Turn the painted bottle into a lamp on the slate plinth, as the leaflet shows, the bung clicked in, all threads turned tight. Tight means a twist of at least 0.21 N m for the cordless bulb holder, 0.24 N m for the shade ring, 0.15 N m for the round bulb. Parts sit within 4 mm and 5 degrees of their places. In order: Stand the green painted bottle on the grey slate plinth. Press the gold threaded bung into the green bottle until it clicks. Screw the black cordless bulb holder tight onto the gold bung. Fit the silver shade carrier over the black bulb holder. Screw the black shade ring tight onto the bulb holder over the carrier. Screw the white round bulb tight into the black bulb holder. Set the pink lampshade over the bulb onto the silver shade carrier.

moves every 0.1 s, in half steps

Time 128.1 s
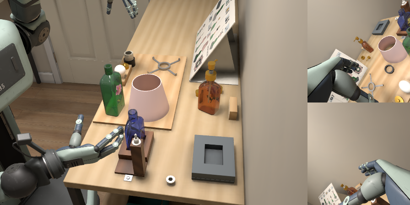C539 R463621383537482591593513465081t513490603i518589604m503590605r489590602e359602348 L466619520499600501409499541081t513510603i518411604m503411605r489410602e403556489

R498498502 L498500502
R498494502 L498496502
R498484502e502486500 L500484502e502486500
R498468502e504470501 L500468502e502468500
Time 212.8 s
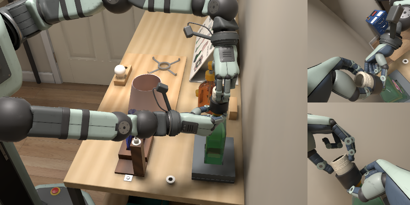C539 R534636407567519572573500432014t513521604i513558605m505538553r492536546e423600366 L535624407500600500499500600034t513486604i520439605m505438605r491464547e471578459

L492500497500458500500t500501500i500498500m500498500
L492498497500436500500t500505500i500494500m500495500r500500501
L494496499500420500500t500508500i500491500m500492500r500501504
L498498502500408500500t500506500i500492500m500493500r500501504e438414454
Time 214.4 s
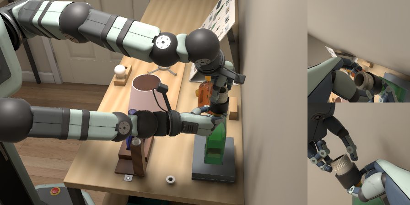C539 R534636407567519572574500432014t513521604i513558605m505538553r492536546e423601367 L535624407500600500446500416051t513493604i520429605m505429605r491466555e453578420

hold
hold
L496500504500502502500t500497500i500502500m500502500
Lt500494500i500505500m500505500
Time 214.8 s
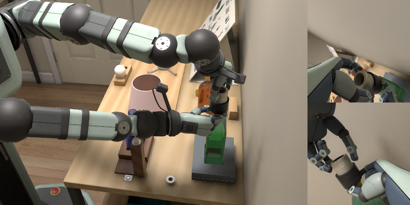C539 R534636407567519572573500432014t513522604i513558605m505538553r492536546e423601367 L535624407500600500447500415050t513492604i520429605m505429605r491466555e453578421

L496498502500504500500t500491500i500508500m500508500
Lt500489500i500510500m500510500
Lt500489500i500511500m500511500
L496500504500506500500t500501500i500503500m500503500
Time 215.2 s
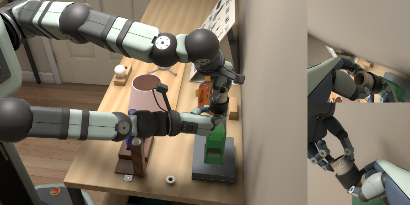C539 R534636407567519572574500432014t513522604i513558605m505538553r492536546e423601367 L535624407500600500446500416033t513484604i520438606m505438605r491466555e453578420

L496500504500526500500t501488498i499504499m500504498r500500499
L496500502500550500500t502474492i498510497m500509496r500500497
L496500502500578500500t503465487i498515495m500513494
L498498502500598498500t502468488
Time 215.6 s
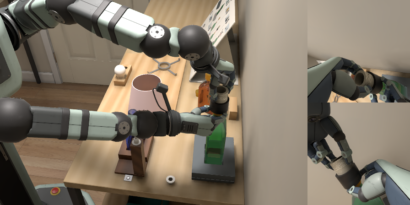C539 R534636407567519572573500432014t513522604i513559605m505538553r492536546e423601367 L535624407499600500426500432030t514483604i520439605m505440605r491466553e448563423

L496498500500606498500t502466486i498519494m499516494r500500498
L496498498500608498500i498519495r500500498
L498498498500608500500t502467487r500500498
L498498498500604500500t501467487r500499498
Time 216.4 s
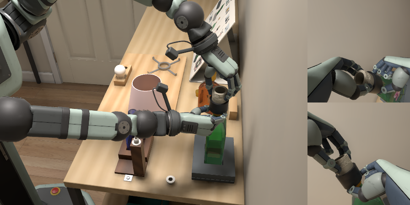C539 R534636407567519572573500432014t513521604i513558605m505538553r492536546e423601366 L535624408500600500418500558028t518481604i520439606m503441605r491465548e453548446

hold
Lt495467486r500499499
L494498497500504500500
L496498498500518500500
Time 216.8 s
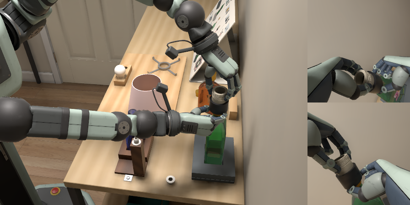C539 R534636407567519572573500432014t513521604i513558605m505538553r492536546e423601366 L535624407500600500420500559029t517481604i521439606m504441605r491464547e453548446

L496498500500534500500t494468487
L498498502500542500500
L498498502500542500500t493468487
L498498500500528500500
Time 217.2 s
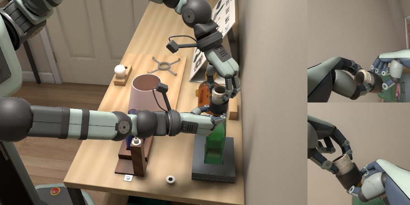C539 R534636407567519572573500432014t514521604i513558604m505538553r492536546e423601367 L535624408500600500435500576029t518481604i521439606m504441605r491464547e458552451

L496498500t492468486i497520494
hold
Lt491468486
hold
hold
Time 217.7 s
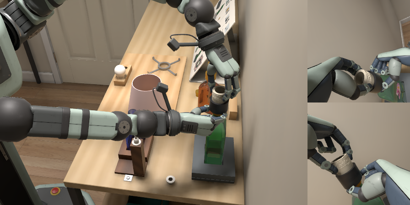C539 R534636407567519571573500431014t514521604i513558604m505538553r492536546e423601367 L535624408500600500441500580029t517481604i520439606m504441605r491464547e458553452

L494496497t490468486i498520494
L494496495
hold
Lt490468486
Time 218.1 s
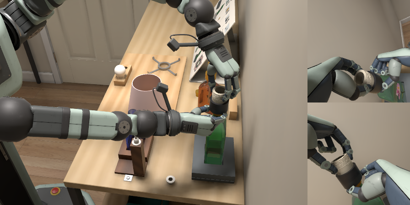C539 R534636407567519571573500431014t514521604i513558604m505538553r492536546e423601367 L535624408500600500440500580029t515481604i520439606m504441605r491464547e458553452

L496496498
hold
Rt501523492i503478493 Lt495483495i499510498m501508497
R494496499t499500500i500499500 L496496498500502500500t502500500i500499500m500501500
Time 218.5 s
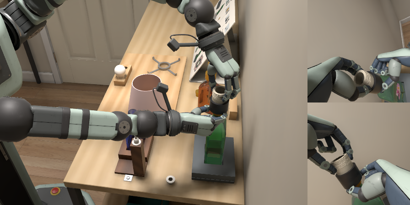C539 R534636407567519571573500431014t514521604i513558604m505538553r492536546e423601367 L535624407500600500440500580029t513482604i520439606m504440605r491464547e458553452

Rt500499500i500501500 L496496498500500500500t502500500m500499500
Lt501500500i500499500
Ri500500499 L496498500500498500500i500499500m500499500
Rt500500499i501500500 Lt500499500i500499500m500499500
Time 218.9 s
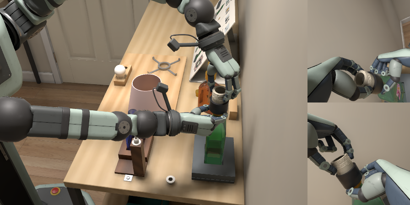C539 R534636407567520572573500432018t513519604i513561604m505538553r492536546e423600366 L535624407500600500439500580034t515485604i520437606m503439605r491464547e458553452

Rt500496499i500504500 L496486500500498500500t500503500i500495500m500495500
Rt500489500i500510501m500499504r500499504 L496466500t499508500i500493500m501491500r500501504
Ri499510500m500500505 L493450509500498498500t498511500i500491500m501489500r500502505
Rt499495500i499505500m500500505r500499504 L488448525501494494500t498510500i500490500m501489500r500502506
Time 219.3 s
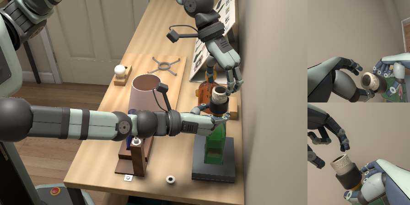C539 R534636407566519572574500432032t513510604i513570605m505537557r492535550e423600366 L535617408501600500438501579052t514493605i520429606m504429605r491465551e456550453

Rt499500500i499500500m500500505r500499505 L481458548499488486500t499509500i499490500m501489500r500501504
Ri500498500m500499504 L473478578500486478500t499507500i499491500m501491500r500500503
Ri500497500r500500504 L466496599499486472500i500496500m501495500
Rm500500502r500500502 L466504607499486470500m500499500
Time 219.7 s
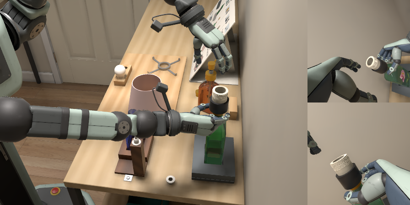C539 R534636407566519572574500432029t513510604i512568605m505536561r492534555e423600366 L530613426518598500432513572070t512501605i520419606m505419605r491466555e445538456

L466508609497484470500r500500501
L466512609497484472500
L466516609496486474500
L466520607496486478500
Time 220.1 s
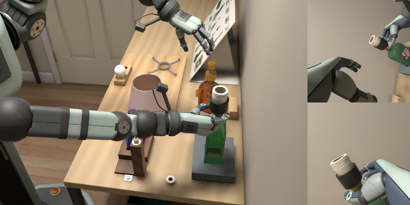C539 R534636407566519572574500432029t513510604i512567605m505537562r492534555e423600366 L525615446536593500429527565070t512502605i520419606m505419605r491466555e438532466

L468524605496486484500
L470530606495486487500e512512567
L470536604493486493500e526520545
L470540600492486499500e533526537
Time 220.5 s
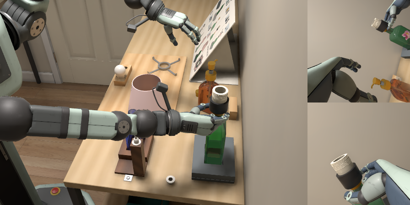C539 R534636407566520572574500432029t513510604i512567605m505537562r492534555e423600366 L519622469545589501426537556070t512502605i520419606m505419605r491466555e439533479

L473544598494488503500e537532538
L475548598493488507500e536538542
L475552596495486512500
R496496500 L475556594495486516500
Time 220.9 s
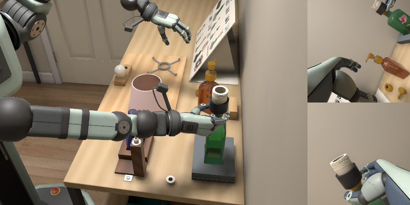C539 R534636407566520572574500432029t513510604i512567605m505537562r492534555e423600366 L513634493539592501418534545070t512502605i520419606m505419605r491466555e446540488

L477560592494486520500
L477562590494486524500
L478562586496486524500
L478564586498486524500
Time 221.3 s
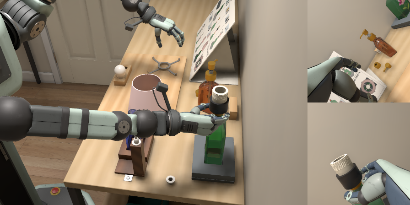C539 R534636407566520572574500432029t513510604i512567605m505537562r492534555e423600366 L508648512523597500409522535070t512502605i520419606m505419605r491466555e449549499

L480564584498486524500
L480564581498486524500
L481564577498486522500
L483564569500486520500
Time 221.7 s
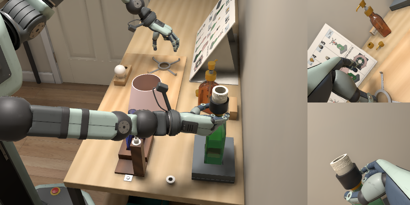C539 R534636407566520572574500432029t513510604i512567605m505537562r492534555e423600366 L503662529506600500403506525070t512502605i520419606m505419605r491466555e452560508

L487562553501486514500e500550540
L491556531499490508500e497544536
L495540514500494504500
L496518504
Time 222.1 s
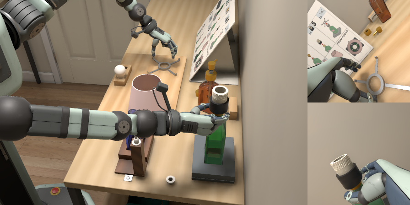C539 R534636407566520572574500432029t513510604i512567605m505537562r492534555e423600366 L502673536500600499402500519070t512502605i520419606m505419605r491466555e452569515

hold
hold
hold
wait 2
R494496499 L500496500
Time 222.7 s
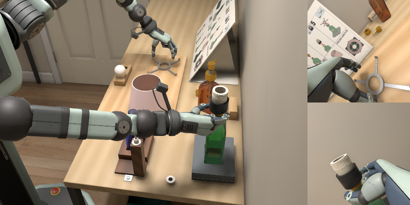C539 R534636407566520572574500432029t513510604i512567605m505537562r492534555e423600366 L502673536500600500402500519070t512502605i520419606m505419605r491466555e452569515

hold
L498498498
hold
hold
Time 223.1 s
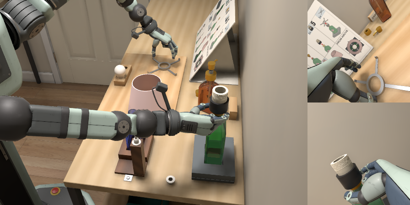C539 R534636407567519572573500432029t513510604i512567605m505537562r492534555e423600366 L502673536500600500402500519070t512502605i520419606m505419605r491466555e452569515

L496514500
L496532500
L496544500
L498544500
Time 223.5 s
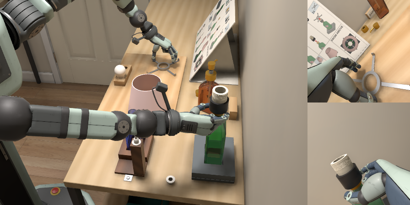C539 R534636407566520572574500432029t513510604i512567605m505537562r492534555e423600366 L502679536500600500402500519070t512502605i520419606m505419605r491466555e452574517

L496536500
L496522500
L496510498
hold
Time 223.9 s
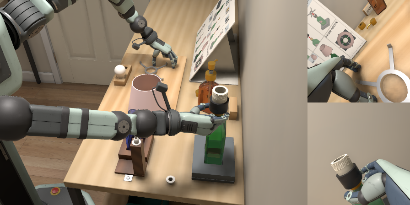C539 R534636407566519572574500432029t513510604i512567605m505537562r492534555e423600366 L502685536500600500402500519070t512502605i520419606m505420605r491466555e452578519

hold
hold
L487480493
L473460485
L456444478
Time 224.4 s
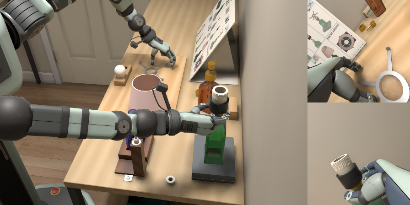C539 R534636407566520572574500432029t513510604i512567605m505537562r492534555e423600366 L499681534500600500402500519070t512502605i520419606m505419605r491466555e453574517

L445442471
L445458471
L452480475
L471496485
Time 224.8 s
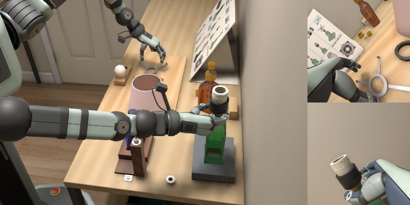C539 R534636407567519572574500432029t513510604i512567605m505537562r492534555e423600366 L489673528500600500402500519070t512502605i520419606m505419605r491466555e453565512

L488500495
hold
hold
L496514500
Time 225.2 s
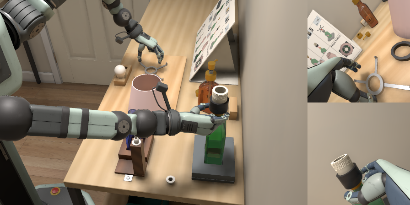C539 R534636407566520572574500432029t513510604i512567605m505537562r492534555e423600366 L488673528500600500402500519070t512502605i520419606m505419605r491466555e453564511

L498532500
L498542500
L498544500
L498536500
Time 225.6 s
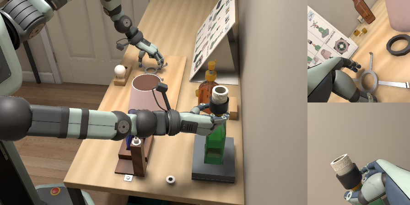C539 R534636407566520572574500432029t513510604i512567605m505537562r492534555e423600366 L487680528500600500402500519070t512502605i520419606m505419605r491466555e453571515

L498524500
L496510500
hold
hold
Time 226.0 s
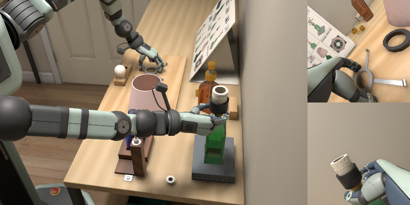C539 R534636407566519572574500432029t513510604i512567605m505537562r492534555e423600366 L487685528500600500402500519070t512502605i520419606m505419605r491466555e452574517

hold
Lt500497500i500501499m500503500
Lt500493500i500505499m500507500
Lt500491500i500508500m500510500
Lt500490500i500509500m500511500
Lt500496500i500505500m500505500
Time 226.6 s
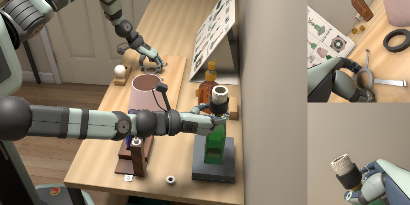C539 R534636407566519572574500432029t513510604i512567605m505537562r492534555e423600366 L488685528500600500402500519053t512493605i520427605m505429605r491466555e452574517

Lt500496500i500505500m500499500
Lt500501500i500505500
Lt500496500i500502500m500503500
Lt501490499i499504500m500507499r500500498
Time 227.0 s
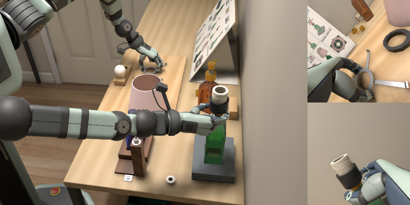C539 R534636407566519572574500432029t513510604i512567605m505537562r492534555e423600366 L487685528500600500402500519050t512493605i520431605m505430605r491466555e452574517

Lt501484499i499506500m500508499
Lr500500498
Lt501485498i499508499m500507499r500500498
Lr500500498
L498496498m500508499r500500498
L498484498r500500498
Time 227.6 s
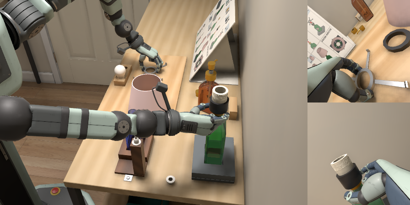C539 R534636407566520572574500432029t513510604i512567605m505537562r492534555e423600366 L487685528500600500402500519047t512491604i520431605m505431605r491466552e452574517

L498462498500502498500e497474490
L501442486500506496500r500499498
L507426467499510492500
L513420447499512488500
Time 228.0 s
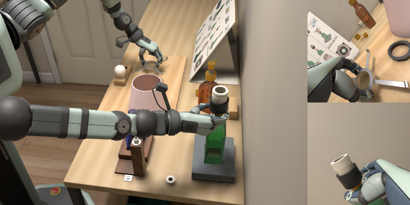C539 R534636407566520572574500432029t513510604i512567605m505537562r492534555e423600366 L488676526502600500402502522047t513491604i520431605m505432605r491465550e452565512

L518422435502512484500r500499498
L521424430502512482500
L523424428500512482500
L523424426502512482500
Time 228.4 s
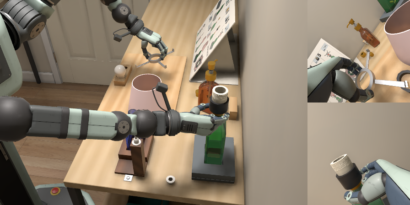C539 R534636407566519572574500432029t513510604i512567605m505537562r492534555e423600366 L494658510515599499406514531047t513491604i520431605m505432605r491464547e451553502

L523424424502512482500
L523424424502512484500
L523426424504512484500
L523428422504512484500
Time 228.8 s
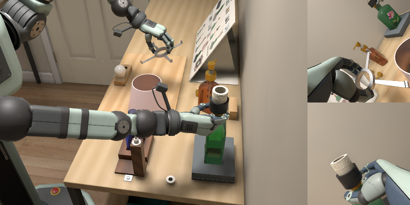C539 R534636407566519572574500432029t513510604i512567605m505537562r492534555e423600366 L501642494527596500412525540047t513491604i520431605m505432605r491464547e447542491

L526432420501512486500
L526434416501512488500
L528436414503512490500
L528440412503512492500
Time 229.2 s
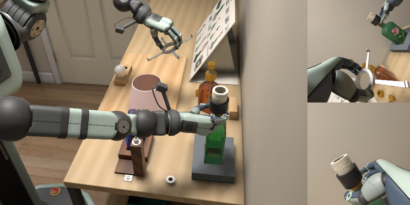C539 R534636407566520572574500432029t513510604i512567605m505537562r492534555e423600366 L506630479534594499417531547047t513491604i520431605m505432605r491464547e442534476

L531444410503512494500
L531450408500512498500
L533456407500514502500t500485498r500500499
L535462405500514504500
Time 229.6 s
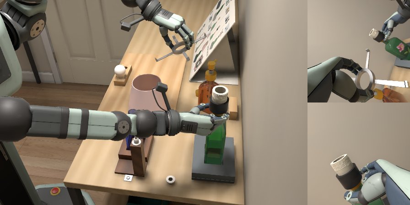C539 R534636407566519572574500432029t513510604i512567605m505537562r492534555e423600366 L515618457536593496424532556047t512491604i520431605m505432605r491464547e437531461

L535468403499512506500
L536476401499512510500
L536480401499514514500
L537484403498514516500
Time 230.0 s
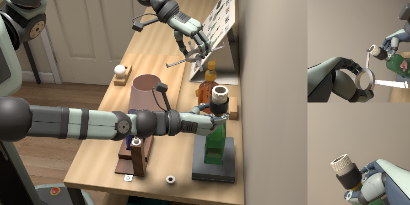C539 R534636407567519572573500432029t513510604i512567605m505537562r492534555e423600366 L523613436528596492427527563047t512491604i520431605m505432606r491464546e438534451

L537486403496514516500
L535492407497514514500
L533496411497512514500
L525506426497512510500
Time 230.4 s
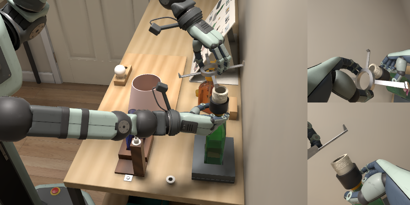C539 R534636407566520572573500432029t513510604i512567605m505537562r492534555e423600366 L530612418517598489430520569047t512491604i520431605m505432606r491464546e446541447

L517520449495510506500
L506522474498506502500
L501510492
hold
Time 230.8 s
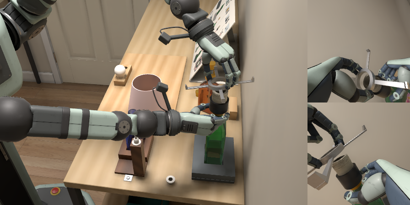C539 R534636407566520572574500432029t513510604i512567605m505537562r492534555e423600366 L534616409512598486433518572047t512491604i520431605m505432606r491464546e451546447

hold
hold
hold
L498504496
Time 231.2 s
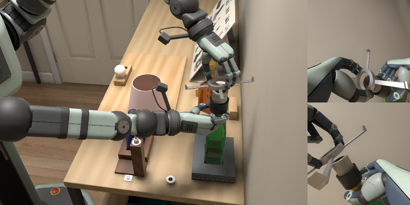C539 R534636407567519572573500432029t513510604i512567605m505537562r492534555e423600366 L534616409513598486434519572047t512491604i520431605m505432606r491464546e451546447

L501508494500498498500
L499508494
L496506498
L496506498
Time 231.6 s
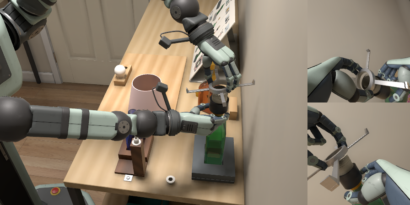C539 R534636407566519572574500432029t513510604i512567605m505537562r492534555e423600366 L535618408513598486433519572047t512491604i520431605m505432606r491464546e451547446

L498504498
L500502496502498502500
L500500496504498504500
L500500496509500507500
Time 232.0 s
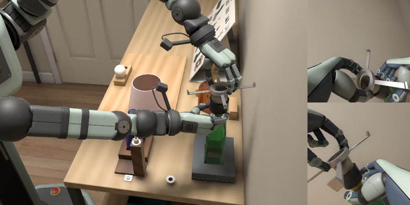C539 R534636407566520572574500432029t513510604i512567605m505537562r492534555e423600366 L535619407512598487432518571047t512491604i520431605m505432606r491464546e452548445

L498502496515500511500
L498502496517500516500
L498502498515500515500
L498500500509500509500
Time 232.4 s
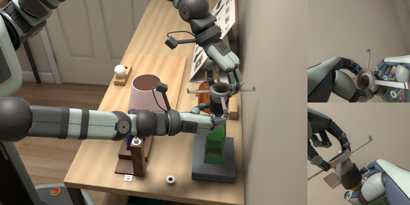C539 R534636407566519572574500432029t513510604i512567605m505537562r492534555e423600366 L535620407502600498431503573047t512491604i520431605m505432606r491464546e454551444

hold
hold
hold
hold
